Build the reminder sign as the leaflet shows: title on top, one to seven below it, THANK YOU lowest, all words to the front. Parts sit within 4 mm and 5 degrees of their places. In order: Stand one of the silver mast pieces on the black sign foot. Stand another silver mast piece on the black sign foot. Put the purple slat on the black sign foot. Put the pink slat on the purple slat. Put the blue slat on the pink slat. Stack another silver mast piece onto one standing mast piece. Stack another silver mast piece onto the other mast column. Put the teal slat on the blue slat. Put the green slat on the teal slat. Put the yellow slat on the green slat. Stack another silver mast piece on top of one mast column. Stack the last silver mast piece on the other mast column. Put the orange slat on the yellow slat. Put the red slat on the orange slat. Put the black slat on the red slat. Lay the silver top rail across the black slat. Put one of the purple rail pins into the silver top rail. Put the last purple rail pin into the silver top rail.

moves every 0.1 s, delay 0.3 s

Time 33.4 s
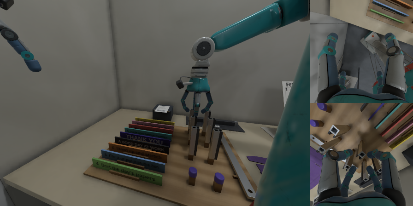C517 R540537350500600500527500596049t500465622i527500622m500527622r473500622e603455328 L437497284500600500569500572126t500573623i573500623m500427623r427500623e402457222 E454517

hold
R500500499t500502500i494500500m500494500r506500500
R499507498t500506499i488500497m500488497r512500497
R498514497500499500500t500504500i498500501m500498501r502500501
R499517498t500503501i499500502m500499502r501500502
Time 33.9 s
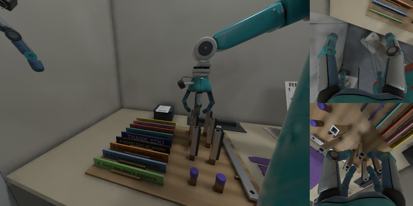C517 R541537349500600500528500596047t500466622i527500622m500527622r473500622e604455327 L437497284500600500569500572126t500573623i573500623m500427623r427500623e402457223 E454517

R500517499t500502501i500500502m500500502r500500502
R501513499t500503501i498500501m500498501r502500501
R500508499t500505500i496500500m500496500r504500500
R500503500t500505500i496500500m500496500r504500500
Rt500505500i495500500m500495500r505500500
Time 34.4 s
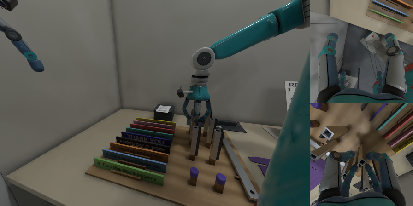C517 R541545349500600500527500596037t500471623i522500623m500522623r478500623e602459330 L437497284500600500569500572126t500573623i573500623m500427623r427500623e402457222 E454517

R501499499t500505500i495500500m500495500r505500500
Rt500505500i495500500m500495500r505500500
Rt500505500i501500500m500495500r500500499
Rt500505500i501500499m500495500r500500499
Rt500505500m500495500
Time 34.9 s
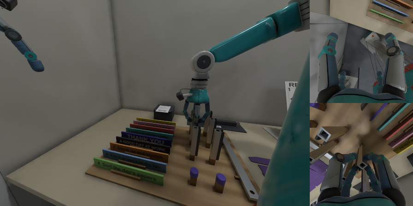C517 R540547349500600500527500596023t500479623i517500624m500516623r483500624e602460330 L437497284500600500569500572126t500573623i573500623m500427623r427500623e402457223 E454517

Rt500505500m500500499
Rt500505500m500501499
Rt500503498i495500498m500493497r505500498
Rt500507495i487500494m500484492r513500494
Rt500511493i481500490m500476487r519500490
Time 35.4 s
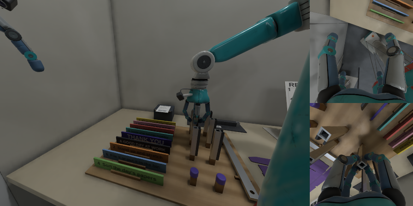C517 R541547349500600500527500596014t500485624i518500623m500513624r482500623e602460330 L437497284500600500569500572126t500573623i573500623m500427623r427500623e402457223 E454517

Rt500512493
Rm500479487
Rt500507496i488500494m500485492r511501494
R500490500r511501494
R500480500r512501494
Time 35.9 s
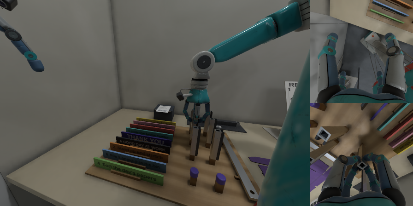C517 R541547349500600500527500596011t500487622i516500622m500511623r485500622e602460330 L437497284500600500569500572126t500573623i573500623m500427623r427500623e402457222 E454517

R501474499m500484491r512501494
R501472500t500508496i487501494m500483491r513501494
R502466504t500509496i485501493m500481489r515501493
R503459509t500511494i484501491m500479487r516501491
R506452518i483501491r517501491
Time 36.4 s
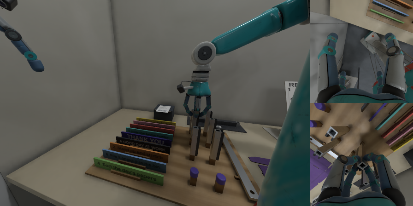C517 R541539349500600500527500596011t500487622i516500622m500511623r485500622e603457329 L437497284500600500569500572126t500573623i573500623m500427623r427500623e402457223 E454517

R509447527500501500500i483501491r517501491
R512455540i483501491r517501491
R515470550499501500500i483501491r517501491
R517493556499501500500i483501491r517502491
R518512558500501500500i483501491r517502491
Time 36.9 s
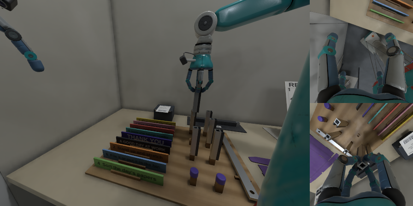C517 R544515359500600501528499596010t500487622i516500622m500511623r485500622e606450323 L437497284500600500569500572126t500573623i573500623m500427623r427500623e402457223 E454517

R518527555501501500500i483502491r517502491
R518534552501501500500i483502491r517502491
R517536551i483502491r517502491
R515536549501501500500i483502491r517502491
R511534535i483502491r517502491
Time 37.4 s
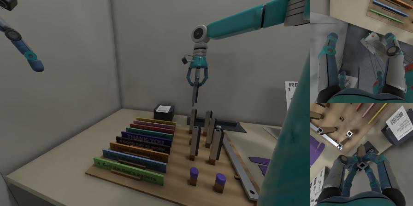C517 R553518388500600499530501596010t500487622i516500622m500511623r485500622e600458332 L437497284500600500569500572126t500573623i573500623m500427623r427500623e402457222 E454517

R506530519i483502491r517502491
R504522507i483502491r517502491
R502513502t500508496i485502493m500481489r514503493
R501505500t500506497i488502495m500484491r511503495
R500501499i488502494m500483490r511503494
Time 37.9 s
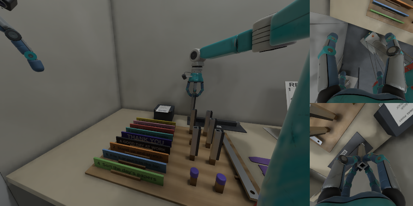C517 R559536407499600499531501595010t500487622i516500622m500511623r485500622e588473341 L437497284500600500569500572126t500573623i573500623m500427623r427500623e402457222 E454517

Ri488503494r511503494
Ri488503494r512503494
R501498500i488503494r512503494
R503500502i488503494r512503494
R505503504i488503494r512503494
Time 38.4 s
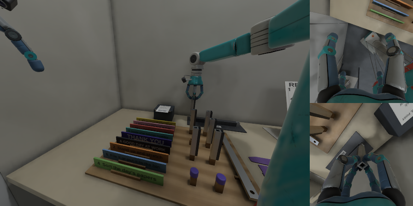C517 R559539407500600500531500595011t500487622i516500622m500511623r485500622e588475341 L437497284500600500569500572126t500573623i573500623m500427623r427500623e402457222 E454517

R505504503i488503494r512503494
R503504501i488503494r512503494
Ri488503494r512503494
Ri488503494r512503494
Ri488503494r512503494
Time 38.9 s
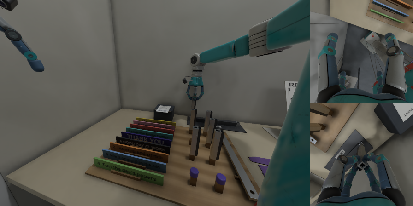C517 R561540408500600500531500595011t500487622i516500622m500511623r485500622e587476342 L437497284500600500569500572126t500573623i573500623m500427623r427500623e402457222 E454517

Ri488503494m499482489r512503494
R500499499t500506497i488503494r512503494
R500502499i488503494r512503494
R500505498501501499500i488503494r512503494
R500508497502501499500i488503494r512503494
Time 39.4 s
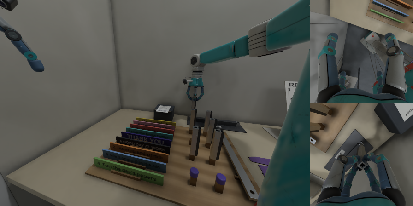C517 R561541408500600500531500595011t500487622i516500622m500511623r485500622e587476342 L437497284500600500569500572126t500573623i573500623m500427623r427500623e402457222 E454517

R500510497502501499500i488503494r512503494
R500510497i488503494m499482489r512503494
R500509498501501500500i488503494m499482489r512503494
R500505499i488503493m499482489r512503494
R500500500500500500500i488503493m499482489r512503494
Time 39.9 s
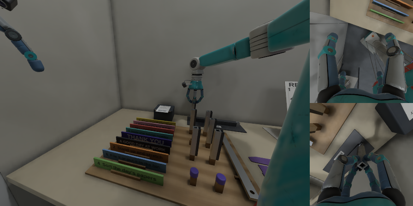C517 R560546408501600502532498595011t500487622i516500622m500511623r485500622e588477341 L437497284500600500569500572126t500573623i573500623m500427623r427500623e402457223 E454517

Rt500507497i486503493m499481488r513504493
Rt500509496i484503492m499479487r515504492
R501500499t500508496i486503493m499482489r513503493
Rt500503499i495501498m500493497r505501498
Rt500499500i501500500m500501500r499500500
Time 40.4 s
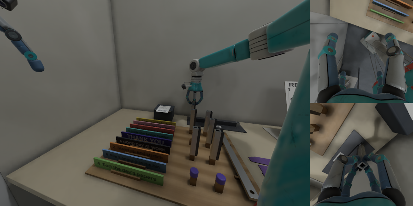C517 R560547408501600502532497595011t500487622i516500622m500511623r485500622e587478341 L437497284500600500569500572126t500573623i573500623m500427623r427500623e402457223 E454517

R500499500t500498500i502500500m500502500r498500500
R500497500t500496500i503500500m500503500r497500500
R501489500t500496500i504500500m500504500r496500500
R501479498500501500500t500488500i512500500m500516499r487500500
R501472492500507500500t500488501i511500501m500516500r487500501
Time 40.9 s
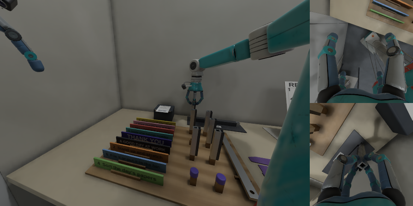C517 R560547408501600502532497595015t500485623i518500622m500513624r483500622e588478341 L437497284500600500569500572126t500573623i573500623m500427623r427500623e402457223 E454517

R501470485500515500500i508500501m500513500r491500501
R502477477500523500500t500495500
R502488470500529501500
R502495467500533501500
R502497467499534501500
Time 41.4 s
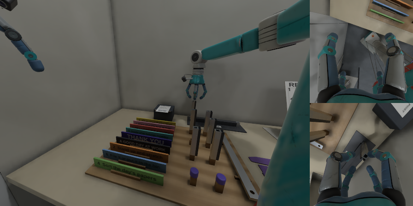C517 R560536403502600502546497589043t500472623i529500623m500528623r471500623e591472339 L437497284500600500569500572126t500573623i573500623m500427623r427500623e402457222 E454517

R502497467499534500500
R502497468499534500500
R502498467499533500500
R502498467500533500500
R502497467500534500500
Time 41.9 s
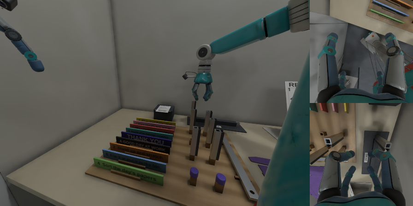C517 R561534386501600501589498546046t500470623i529500623m500530623r470500623e602461331 L437497284500600500569500572126t500573623i573500623m500427623r427500623e402457223 E454517

R502498468499533500500
R502504473499528500500
R501510479500521500500
R501512488500512500500
R501510496
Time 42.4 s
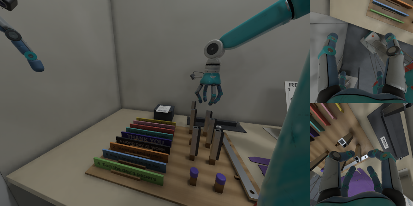C517 R562534369501600500599499487046t500470623i529500623m500530623r470500623e606450323 L437497284500600500569500572126t500573623i573500623m500427623r427500623e402457223 E454517

hold
R501501500
hold
hold
R501506501t500503500i497500500m500496500r504500500
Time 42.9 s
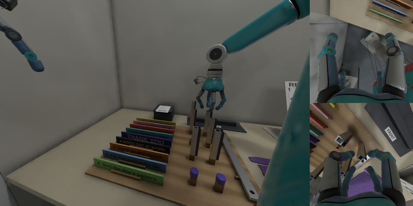C517 R562539365500600500596500473046t500470623i529500623m500530623r470500623e607449322 L437497284500600500569500572126t500573623i573500623m500427623r427500623e402457223 E454517

R502513501t500504500i495500500m500494500r505500500
R501515500500499501500t500504500i495500500r505500500
R500512500t500504500i495500500m500494500r505500500
R500508499500500500500t500504500i495500500m500494500r505500500
R501506499t500504500i495500500m500494500r505500500
Rt500504501i495500500m500494500r506500500
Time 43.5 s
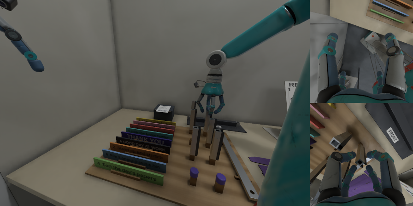C517 R562544365500600500596500474037t500474623i525500623m500525623r475500623e606451323 L437497284500600500569500572126t500573623i573500623m500427623r427500623e402457222 E454517

Rt500504501i495500500m500494500r506500500
Rt500505500i495500500m500494500r506500500
Rt500506500i495500500m500494500r506500500
Ri494500500m500498500r506500500
Rt500501500i494500500m500499499r506500500
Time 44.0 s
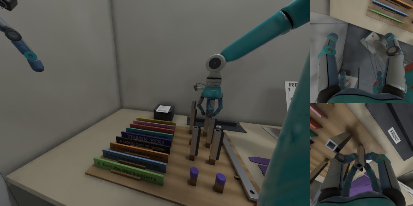C517 R562547365500600500596500473023t500480624i518500623m500517624r482500624e606453324 L437497284500600500569500572126t500573623i573500623m500427623r427500623e402457222 E454517

Rt500500499i494500500r501500499
hold
Rt500509497i492500496m500489496r510500495
Rt500514494i486500491m500482492r518500491
hold
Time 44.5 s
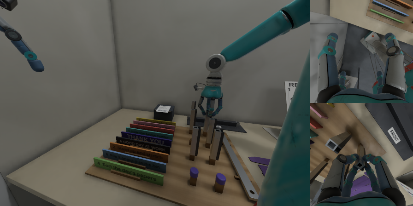C517 R562547365500600500596500473021t500482624i513500624m500517624r486500624e606453324 L437497284500600500569500572126t500573623i573500623m500427623r427500623e402457223 E454517

Ri486500491
R500497500i486500492
R500489500
R500480500
R501475499500499500500
R502474500500497500500
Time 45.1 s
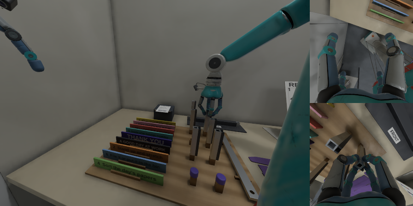C517 R562546365500600500596500473017t500484624i512500623m500515624r487500623e606453324 L437497284500600500569500572126t500573623i573500623m500427623r427500623e402457222 E454517

R507475503500488500500i485500491m500483491r517500491
R514477506500478501500t500514493i483500490m500481490r519500490e505491489
R519484508500471501500t500515492i482500488m499479488r521500488
R521493509500468501500t500516492i481500488
R522498509500467500500r521500487
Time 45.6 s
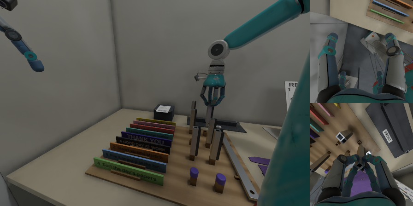C517 R564534366500600500599500486017t500484624i512500623m500515624r487500624e607447320 L437497284500600500569500572126t500573623i573500623m500427623r427500623e402457222 E454517

R521499509500466500500t500515492m499479488
R521499509500466501500t500513493i484500490m499482490r519500489
R522499509500467501500t500511495i486499492m499485492r516499492
R521498509500467500500m499485492
R521498509500466500500m499484492
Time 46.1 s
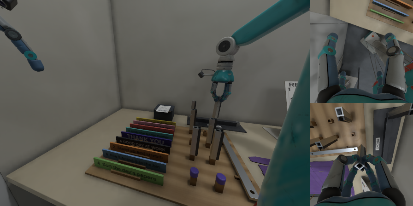C517 R575531371500600500590500544017t500484624i511500623m500514624r487500624e609444317 L437497284500600500569500572126t500573623i573500623m500427623r427500623e402457223 E454517

R521499509500466501500t500512494m499483491r517499490
R521499509500466501500t500514493i484499490m499482490r519499489
R521499508500466500500t500515492i482499489m499480489r521499488
R521499509500466500500t500516492i481499488m499479488r521499487
R521499509500467501500i481499488m499479488r521499487
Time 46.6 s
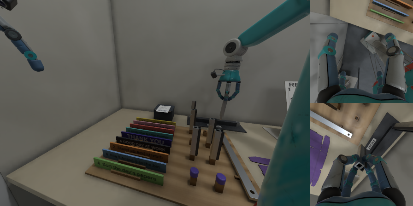C517 R587531376500600500547500588017t500484624i511500623m500515624r487500624e610444316 L437497284500600500569500572126t500573623i573500623m500427623r427500623e402457223 E454517

R521499509500467501500i481499488m499479488r521499487
R521499509501466501500
R521499509501466501500
R521499509500466500500
R521499509500466500500
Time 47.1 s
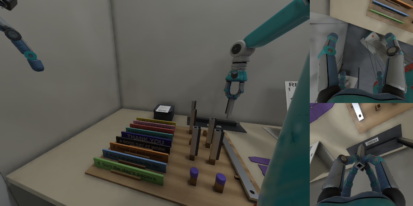C517 R598531381500600500487500599017t500484624i511500623m500514624r488500624e610446317 L437497284500600500569500572126t500573623i573500623m500427623r427500623e402457222 E454517

R521499509500467501500
R521499509501467501500
R521499509501466500500
R520501509500467500500
R517508507500474500500
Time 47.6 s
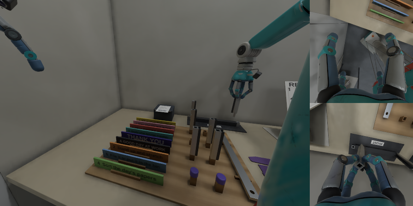C517 R610531386500600500432500573017t500484624i511500623m500514624r488500624e609449319 L437497284500600500569500572126t500573623i573500623m500427623r427500623e402457222 E454517

R512515504501482500500
R506514502501490500500i481499488m499479488r521499487
R502510500i481499488m499479488r521499487
Rt500511494i486499492m499485492r516499491
R500501499i486499492m499485492r516499491
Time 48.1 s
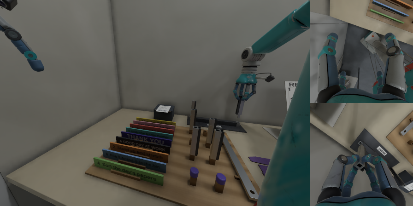C517 R618536390500600500406500534017t500484624i511500623m500514624r488500624e608454323 L437497284500600500569500572126t500573623i573500623m500427623r427500623e402457222 E454517

Ri486499492m498485492r516499491
Ri486499492m498485492r516499491
R501499500i486499492m498485492r516499491
R502502500i486499492m498485492r516499491
R502506500i486499492m498485492r516499491
R502507500i486499492m498485492r516499491
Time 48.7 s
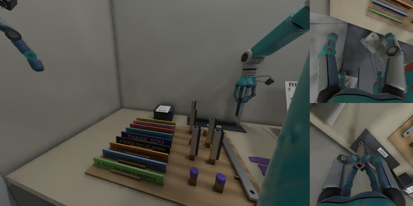C517 R618538390500600500406500533017t500484623i512500623m500515624r487500624e607456324 L437497284500600500569500572126t500573623i573500623m500427623r427500623e402457223 E454517

R502506500i486499492m498485492r516499491
R500505498501500500500i486499492m498485492r516499491
R499506496502500499500i486499492m498485492r516499491
R499508496502500499500i486499492m498485492r516499491
R500509497502500499500i486499492m498485492r516499491
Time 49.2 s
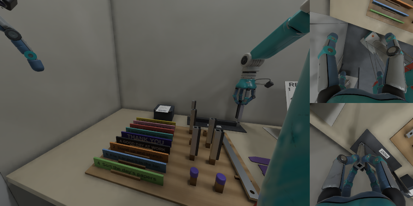C517 R619542390500600501405500533017t500484623i512500623m500515624r487500624e607458326 L437497284500600500569500572126t500573623i573500623m500427623r427500623e402457222 E454517

R500509499i486499492m498485492r516499491
R501507499i486499492m498485492r516499491
Ri486499492m498485492r516499491
Rt500512494i485498491m498484492r517498490
R500501500t500514493i483498490m498482490r519498489
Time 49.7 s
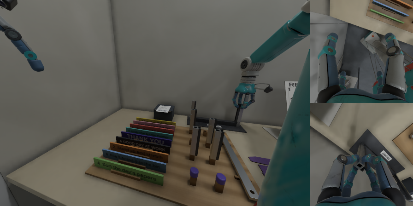C517 R618547389502600503405501533017t500484623i512500623m500515624r487500624e607458325 L437497284500600500569500572126t500573623i573500623m500427623r427500623e402457222 E454517

Rt500512494i485498491m498484492r517498490
Rt500510496i488499494m499487494r514499493
Rt500503499i496500498m499496498r505500498
R501500500t500499500i501500500m500501500r499500500
R501499500t500498500i502500500m500502500r498500500
R500497499t500497500i503500500m500503500r497500500
R500488499t500496500i504500500m500504500r496500500
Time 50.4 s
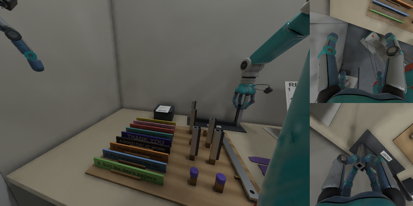C517 R619547390502600504406501533018t500484624i512500623m500515624r487500624e607458326 L437497284500600500569500572126t500573623i573500623m500427623r427500623e402457223 E454517

R499478499t500491499i512500500m500510499r488500499
R490471497500501500500t500494499m500508499r490500499
R478470493500503500500
R460479488500506500500
R445491483499509500500m500501500
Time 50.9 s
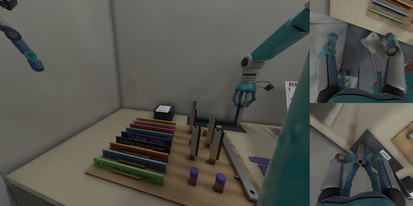C517 R618542389502600503406501533028t500478624i517500623m500520624r482500624e608456324 L437497284500600500569500572126t500573623i573500623m500427623r427500623e402457222 E454517

R438498481499510501500
R438499481500510501500
R437498481500510500500
R437498481499511500500
R437499481499511501500
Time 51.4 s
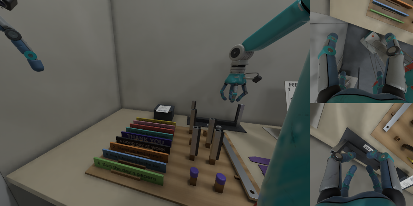C517 R595534383502600503410500544038t500474623i526500623m500526623r474500623e609448319 L437497284500600500569500572126t500573623i573500623m500427623r427500623e402457223 E454517

R438499481500510501500
R438498481500510500500
R438499481499511500500
R437501481499511500500e476524527
R438505481500511500500e469524528
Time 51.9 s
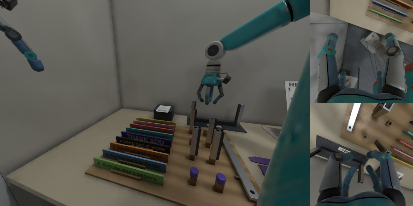C517 R561534373501600502420499560038t500474623i526500623m500526623r474500623e606452324 L437497284500600500569500572126t500573623i573500623m500427623r427500623e402457222 E454517

R440513482500510501500
R443523482500510501500
R444526483500511500500
R443527483500511500500
R444526483500510501500
